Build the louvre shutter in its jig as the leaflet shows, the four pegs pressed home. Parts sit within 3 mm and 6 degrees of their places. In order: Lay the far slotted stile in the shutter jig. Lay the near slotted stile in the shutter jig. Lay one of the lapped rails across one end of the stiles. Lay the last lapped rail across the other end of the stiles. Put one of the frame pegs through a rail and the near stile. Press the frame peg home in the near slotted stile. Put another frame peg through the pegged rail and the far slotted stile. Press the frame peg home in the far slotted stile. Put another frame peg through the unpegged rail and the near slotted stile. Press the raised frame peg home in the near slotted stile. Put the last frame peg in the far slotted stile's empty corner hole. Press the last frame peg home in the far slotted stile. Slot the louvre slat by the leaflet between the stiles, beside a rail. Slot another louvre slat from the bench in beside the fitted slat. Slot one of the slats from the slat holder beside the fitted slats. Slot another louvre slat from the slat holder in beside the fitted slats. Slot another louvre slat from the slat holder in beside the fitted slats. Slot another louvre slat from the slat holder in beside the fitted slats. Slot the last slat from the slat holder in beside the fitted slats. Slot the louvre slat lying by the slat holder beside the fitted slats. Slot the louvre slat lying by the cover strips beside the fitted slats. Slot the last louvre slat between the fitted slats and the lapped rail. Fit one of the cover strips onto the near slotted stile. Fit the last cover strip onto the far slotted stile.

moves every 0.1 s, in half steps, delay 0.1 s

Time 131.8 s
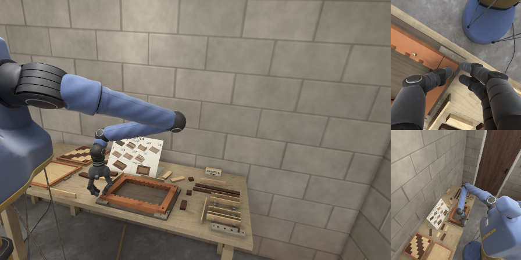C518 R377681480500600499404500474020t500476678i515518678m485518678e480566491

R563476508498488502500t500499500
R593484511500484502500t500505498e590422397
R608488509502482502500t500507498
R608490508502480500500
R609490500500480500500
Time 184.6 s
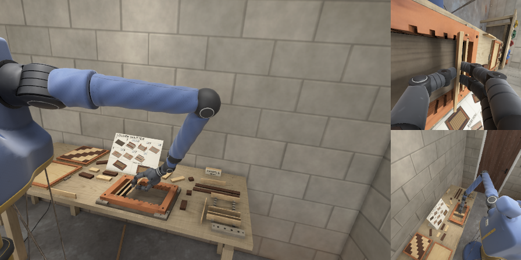C518 R425679496423564509438423514001t500492675i515515678m485516678e513528429

R494506499
R494506499500504500500
R494504499498504500500
R496504497496504501500
R498504500
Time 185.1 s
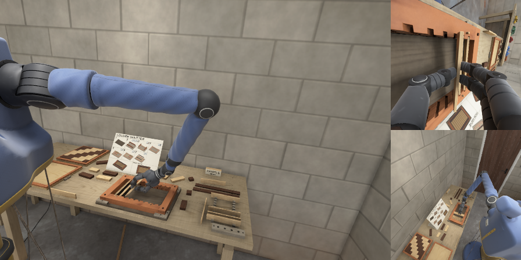C518 R424681496423563512439422517001t500492675i515515678m485516678e513529431

R498502502
R495500503
hold
R498500500502500498500
R498502498
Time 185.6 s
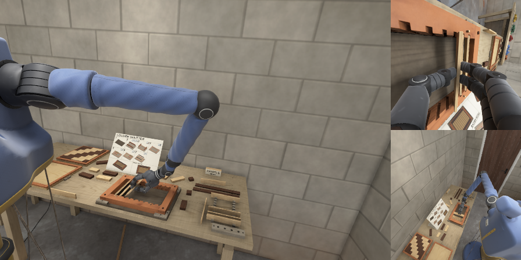C518 R423682497423563512440422518001t500492675i515515678m485516678e512530432

R496502497504500499500
R496502497506500499500
R498504498506500499500
R498504498504500499500
R494504497504502499500
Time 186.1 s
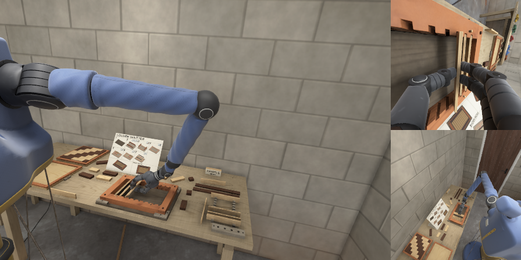C518 R423684497424563515439422514001t500492675i515515678m485516678e512530432

R492504499
R490504498502502498500
R490504496502502498500
hold
hold
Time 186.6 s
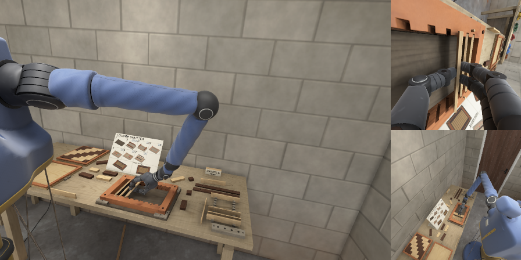C518 R421685497424563517438422513001t500492675i515515678m485516678e512531433

hold
R492504499
R484510499500500498500
R480516501499500496500
R482516501
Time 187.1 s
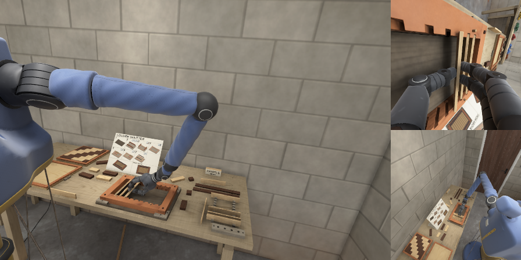C518 R419688497425564517438423514001t500492675i515515678m485516678e511533436

R484512501501500496500
R486510500501502496500t500512494i500486494m500486494
hold
R496500499500500498500t500509496i500489496m500489496
Rt500503499i500497499m500496499
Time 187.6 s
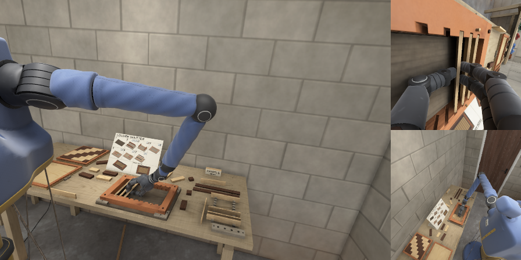C518 R416690497427566517436424514001t500491675i515515678m485515678e511534438

R498496500t500499500i500501500m500501500
Rt500498500i500502500m500502500
Rt500497500i500503500m500503500
Rt500497500i500503500m500503500
hold
Rt500498500i500499500m500499500
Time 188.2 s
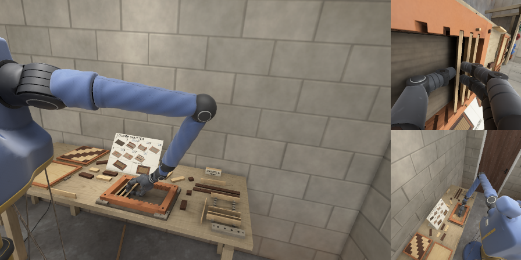C518 R416690497427566517436425514010t500487675i515519678m485520678e511534438

Rt500498500
R500494498i500498500m500497500
R511482494
R524466492t500497500m500499500
R521450493500500502500t500497501
R519444495498502502500t500497501
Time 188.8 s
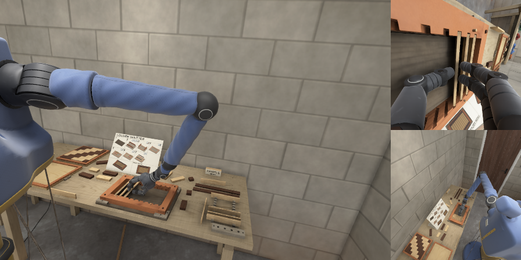C518 R420684497427566518436424514011t500484676i515518678m485517678e512530432

R545454497497514495500t500498501
R581472501495526491500
R601482500496532489500t500499500e508468426
R605488501494534487500t500499500
R609490502494536487500
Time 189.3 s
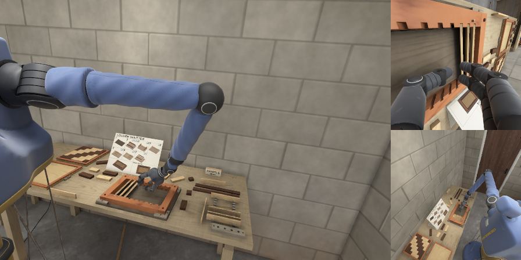C518 R440677498437572529435430531013t500482676i515518678m485517678e514520414

R609490500494534487500
R605490503494534489500e499478455
R605492503492534489500e497486455
R607494503492534489500
R605496501489534490500
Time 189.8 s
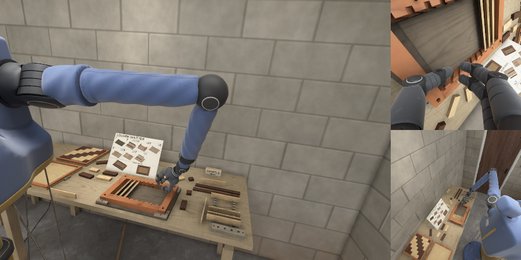C518 R470676499456580541442440555013t500482676i515517678m485517678e514514401

R607494505491534490500
R605498505489534490500e500496488
R607498505489534490500e500502488
R605498505489534492500e500504498
R605500505487534492500e501508506
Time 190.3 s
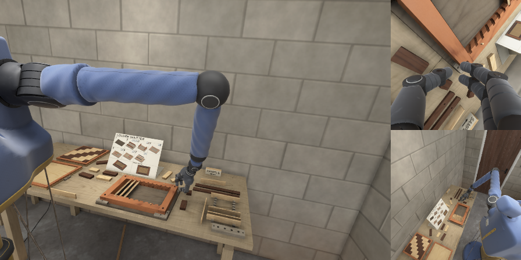C518 R499676500475587543459450576013t500482676i515517678m485517678e513512396

R606498507487534492500e502508512
R607502505487534494500e503512521
R605504505487534494500e502514523
R605504505487534494500e503516531
R604504507487534496500e504518539
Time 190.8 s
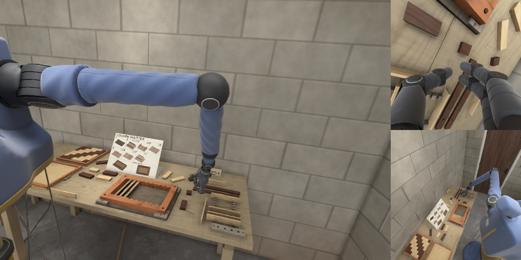C518 R529678502491592538483461591013t500482676i515517678m485517678e514514399

R606504507486536498500e504524547
R606508507486534498500
R606508507486534498500
R600512506486532498500
R578512507488526498500
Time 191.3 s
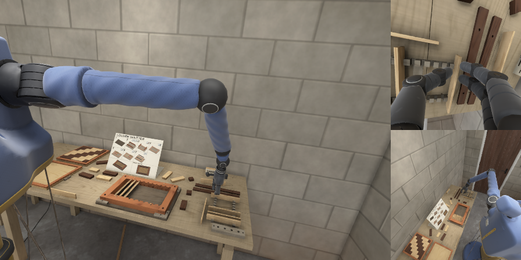C518 R558681503502596527512473595013t500482676i515517678m485517678e514519411

R554512505492518499500
R526506500496510499500
R507498497498504498500
hold
R496496497
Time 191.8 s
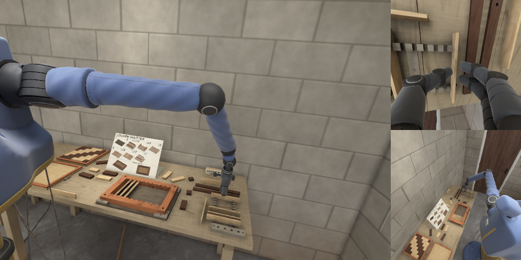C518 R565683504504597523520476595013t500482676i515517678m485517678e514521416

hold
hold
R498512502
R498524502
R496522497
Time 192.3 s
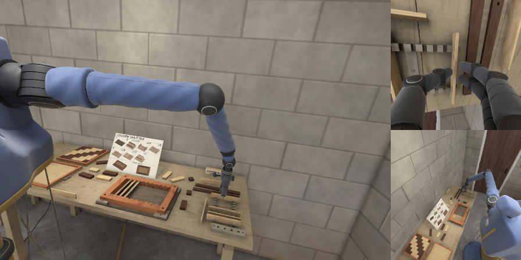C518 R565686504504597523520477595013t500482676i515517678m485517678e514523419

R497512491502500500500
R496508489
R496506489
R497508493
R498508498
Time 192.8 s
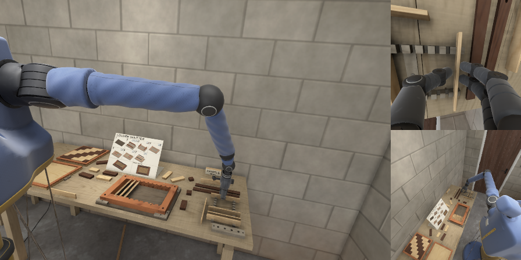C518 R565689503504597524520476595014t500482676i515518678m485518678e514524421

R498506500
hold
hold
Rt500504500i500495499m500495499
Rt500505500i500494499m500499499
Ri500499500m500499500
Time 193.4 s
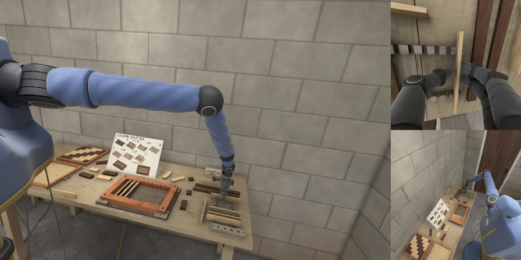C518 R565691503504597524520476595011t500483676i515517678m485517678e514524422

R497496495t500505500
Rt500505500
Rt500505500
Rt500501499i500496499m500497499
Rt500505497i500492497m500492497
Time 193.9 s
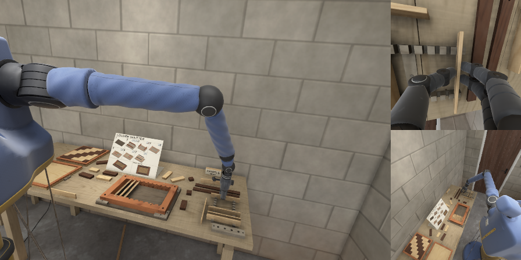C518 R565691503504597524520476595005t500490676i515517679m485518679e514524421

Rt500511494i500487495m500487495
Rt500514493i500485494m500485494
hold
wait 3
R497482495
R495468493
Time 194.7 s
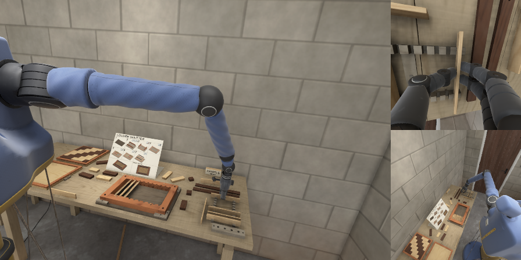C518 R565690503504597524520476595002t500491675i515515678m485515678e514524421

R487452494502496500500
R475448494504490501500e504488462
R444450495508478499500
R416456492512468500500
R400466490514464502500
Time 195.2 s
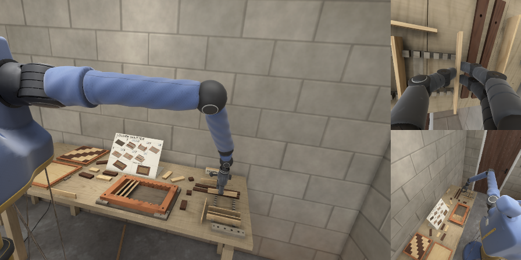C518 R554678502501596529506471595001t500491675i515515678m485515678e514517406

R396474489514464502500
R394480491513464504500
R392484490515462507500e497490471
R392488490515462507500e498496477
R392490490515462507500e498498486
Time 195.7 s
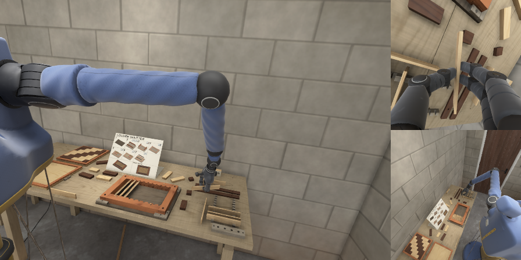C518 R526674500487591539476459588001t500491675i515515678m485515678e513512395

R394490491513462508500e500498500
R394494491513462510500e501502506
R394494493513464510500e502504514
R394498493513464510500e503504521
R394498493512462512500e504508527
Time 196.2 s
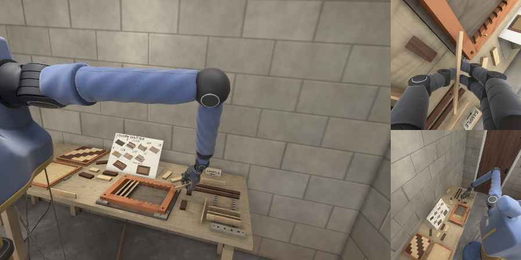C518 R498672498467585542452447570001t500491675i515515678m485515678e513510394

R392498492510462512500e504516527
R392500492510462512500
R393502495510462514500
R393504495508462513500
R393506495506462515500
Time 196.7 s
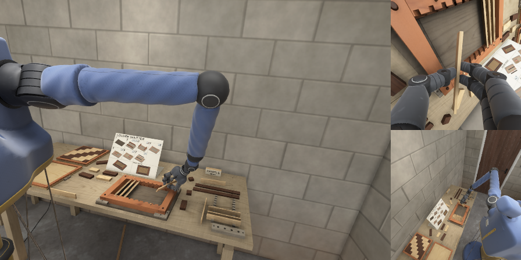C518 R469673496446577534438436546001t500491675i515515678m485515678e514513402

R393508495506464515500
R393508495506464515500
R393514495504462515500
R402520494504464515500
R417520497502470512500
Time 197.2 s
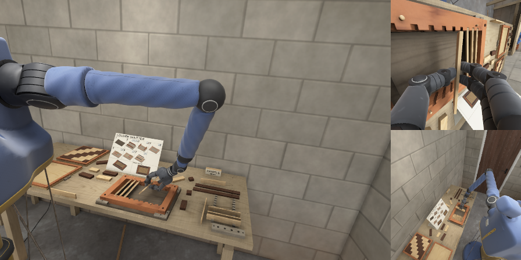C518 R441676495428567516436426521001t500491675i515515678m485515678e514521420

R440516496501478508500
R466508496501488504500
hold
hold
hold
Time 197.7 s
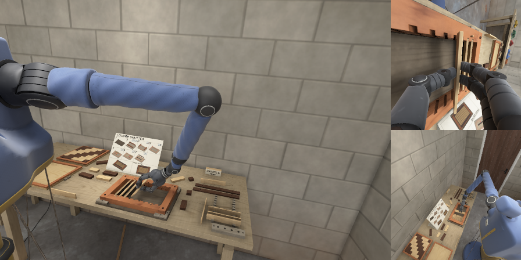C518 R433679494424564509437423514001t500491675i515515678m485515678e513525427

hold
R496498499
R494502499500500502500
R492504499
R492506497502502502500
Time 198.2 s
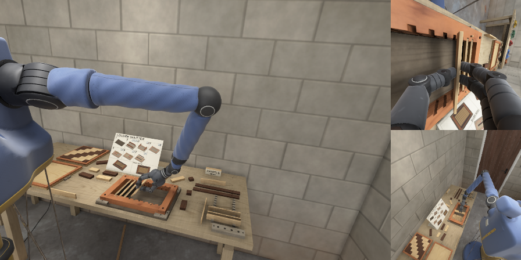C518 R432680494423563509438423515001t500491675i515515678m485515678e513526428

R492504497
R494504499500502502500
R494504499496504501500
R496506499
R496504501498502500500
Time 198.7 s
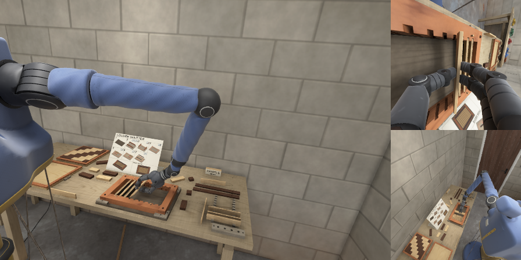C518 R431682494422562510440422517001t500491675i515515678m485515678e513528430

R495502503
R495500503
hold
R498500500
R496500499502502498500
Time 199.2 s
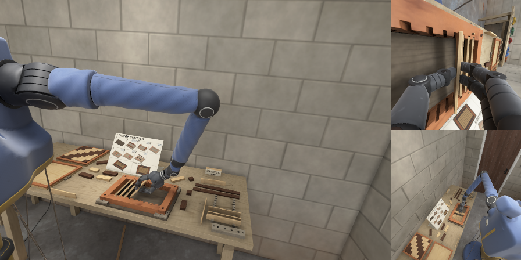C518 R431683495422562510440422518001t500491675i515515678m485515678e513528431

R496502497504502499500
R499502496506500499500
R498502498506500499500
R498502498504500499500
R497504495504500499500
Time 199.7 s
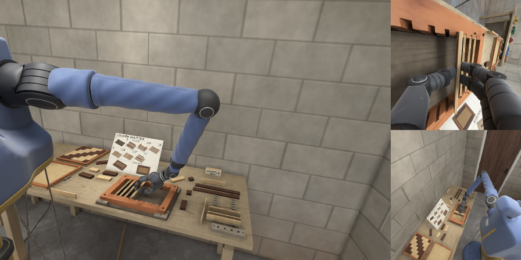C518 R430684495423563513439422515001t500491675i515515678m485515678e513529431

R492504497504502499500
R490504496
R490504496502502498500
hold
R496498497
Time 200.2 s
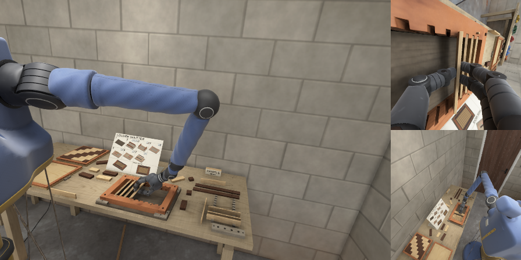C518 R429686495424563515438422513001t500491675i515515678m485515678e512529432

hold
hold
R492504499
R484510501500500498500
R479514503499500496500
R481514503499500496500
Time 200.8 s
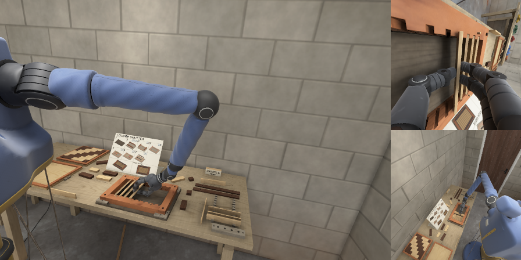C518 R427687495424564515438423514001t500491675i515515678m485515678e512531434

R484512501499500496500
R486510500
hold
Rt500509496i500489496m500490496
R498496500t500503499i500496499m500496499
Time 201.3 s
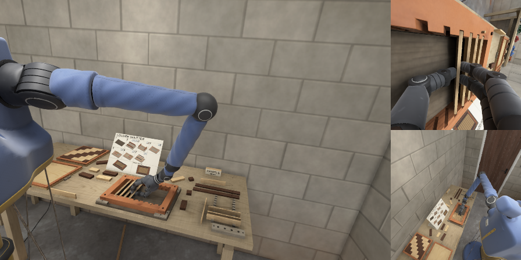C518 R424690496426565514436424514002t500491676i515515678m485515678e511533436

Rt500499500i500501500m500501500
R496496499t500498500i500502500m500502500
Rt500497500i500503500m500503500
Ri500503500m500503500
Ri500502500m500502500
Rt500498500i500499500m500499500
Rm500498500
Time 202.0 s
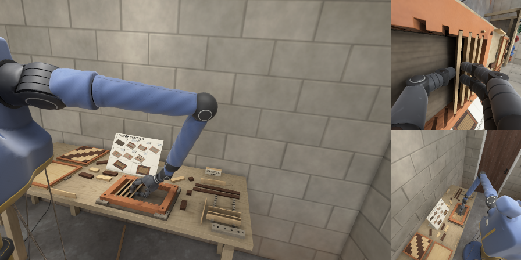C518 R424690496426565514436424514009t500488675i515518678m485519678e511533436

R500494498i500498500m500497500
R513482494t500499500
R524466492
R522448491
R519442495498498500500t500497501
R546456493499486496500t500496501m500501500
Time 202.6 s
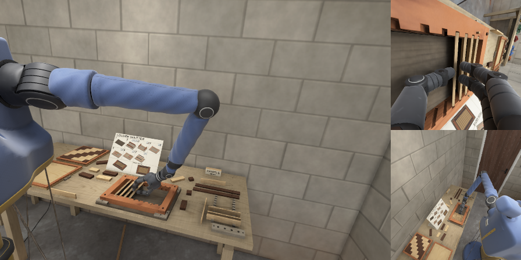C518 R428682495426566514436425514008t500486675i515517678m485516678e513526428

R577472488500472490500t500496501e504490478
R598482486498466488500e502498488
R606486485498464488500
R606490483500464486500t500499500
R604492483500464486500
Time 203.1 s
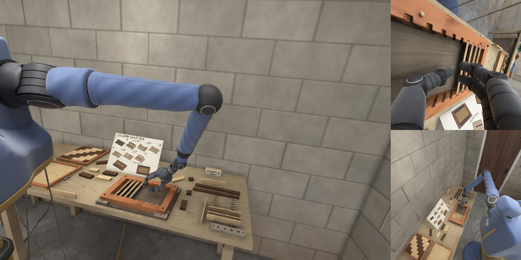C518 R450677492431572497428431497012t500482676i515517678m485517678e514523424

R602492484500464486500
R602492484500462486500
R602494482503462484500
R602496482504464487500
R603496480504464487500
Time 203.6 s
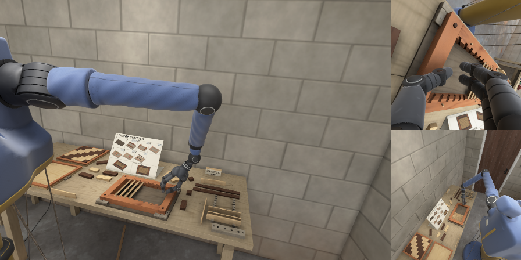C518 R478676487444580479425440472013t500482676i515517678m485517678e513524428

R605498481504462487500
R605498481506462487500
R604500483506464487500
R603500480508464487500
R601502480508464487500
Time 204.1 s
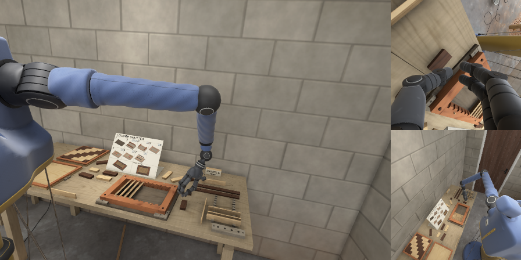C518 R506676483461587469433450445013t500482676i515517678m485517678e513525431

R603502478508464487500
R605504481510464487500
R605504481512464490500
R603506478512464490500
R603506478512464490500
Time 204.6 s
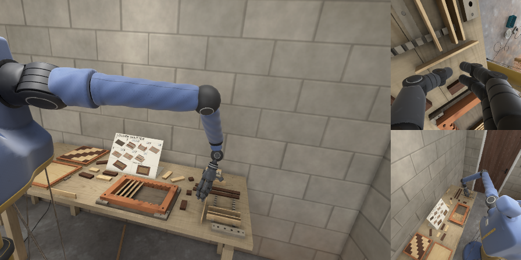C518 R534677478478592468450461422013t500482676i515517678m485517678e513524431

R605508479514466490500e499512504
R605510479513466492500e499516506
R601510480513466494500e496516510
R578512482511472494500
R553512486509480495500
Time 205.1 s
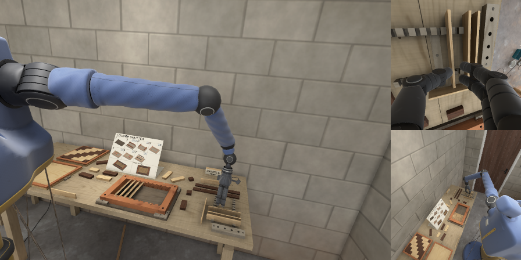C518 R562681473491596474475473407013t500482676i515517678m485517678e513525430

R525506494
R509500497503496496500
hold
hold
hold
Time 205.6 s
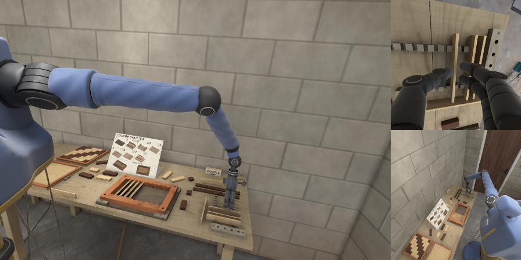C518 R567682472495597477480476405013t500482676i515517678m485517678e513525430

R497514495
R495526495498500500500
R496524499
R497514504
R499508504500500498500
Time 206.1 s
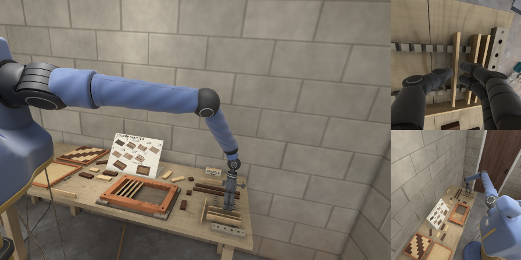C518 R567687473495597475480475405013t500482676i515517678m485517678e512528433

R499508504
R498510502
R498510500
hold
Rm500499500
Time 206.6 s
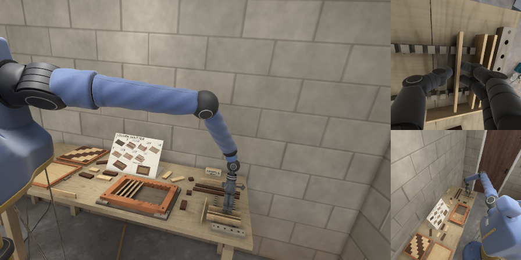C518 R567690473495597475480475405014t500482676i515518678m485518678e512531436

R498496498t500503501m500499500
Rt500504501
Rt500505500
Rt500506500
Rt500506500
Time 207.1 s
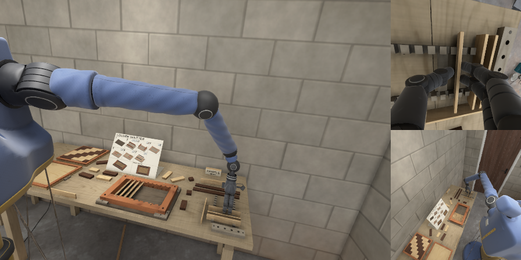C518 R567690473495597476480475405010t500486677i515518679m485518678e512530436

Rt500501499i500498499m500498499
Rt500503497i500495498m500495498
Rt500508495i500490497m500490497
Rt500514493i500486495m500486495
Ri500486495
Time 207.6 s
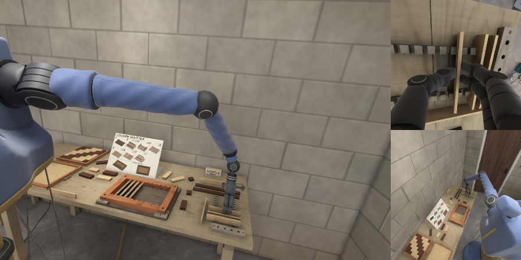C518 R567691473495597475480475405002t500492675i515516678m485516678e512530436

Rt500513494m500487495
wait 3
R498484500
R498468502
R496448501
R486438500498502502500
R457442501493514503500
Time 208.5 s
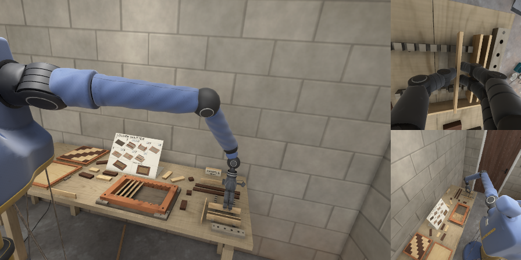C518 R566682474495597475480475405002t500492675i515515678m485515678e513526431

R425454510489528504500
R404466515485536504500
R398476514483538505500
R394484513485538508500
R394488515486538510500
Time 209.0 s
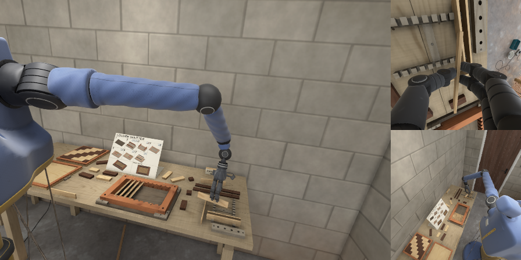C518 R543673477484593468454464419001t500492675i515515678m485515678e513524429

R394490513486538510500
R392490515486536510500
R392492515486536512500
R393494513488538514500
R394496513488538514500
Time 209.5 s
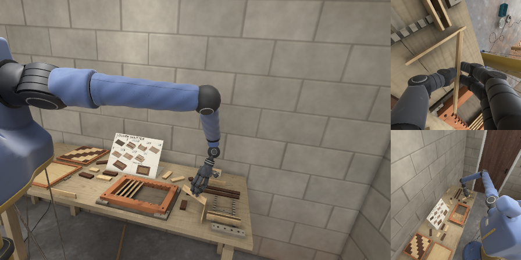C518 R515672482465587466434452442001t500492675i515515678m485515678e513525431

R395496511490538513500
R393500513492538513500e500510502
R395500511491538515500e500512498
R393500513493538517500
R393502511493538517500
